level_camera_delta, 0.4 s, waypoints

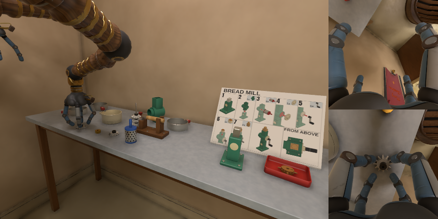R -479 326 878, 0 100 0, -92 0 -38, 59, tips 0 -39 178, 40 0 179, 0 39 179, -40 0 179. L -891 -24 876, 0 100 0, 82 0 -58, 195, tips 0 110 179, 110 0 179, 0 -110 179, -110 0 179. Camera 365, 1 26 97, 100 -3 0

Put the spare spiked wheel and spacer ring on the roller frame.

R500522499500500500500t500500500i500500500m500500500r500500500 L500500500500500500500
